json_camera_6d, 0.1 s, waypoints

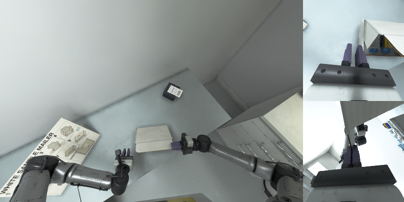R 125 259 634, -100 8 -3, 6 90 43, 2. L -150 310 671, -3 -37 93, 100 1 4, 13. Base. Head -6 66. Camera 912, 0 -41 -91
{"right": {"position": [0.125, 0.259, 0.634], "rotation": [-0.067, -0.424, 0.903, 0.062, 0.901, 0.428], "gripper": 0.002}, "left": {"position": [-0.150, 0.310, 0.671], "rotation": [0.020, -0.928, -0.373, 0.999, 0.007, 0.036], "gripper": 0.013}, "base": [0.000, 0.000, 0.000], "head": [-0.106, 1.153]}

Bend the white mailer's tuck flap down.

{"right": {"position": [0.125, 0.266, 0.640], "rotation": [-0.078, -0.554, 0.829, 0.048, 0.829, 0.558], "gripper": 0.001}, "left": {"position": [-0.166, 0.301, 0.656], "rotation": [0.176, -0.942, -0.286, 0.983, 0.185, -0.004], "gripper": 0.053}, "base": [0.000, 0.000, 0.001], "head": [-0.104, 1.152]}
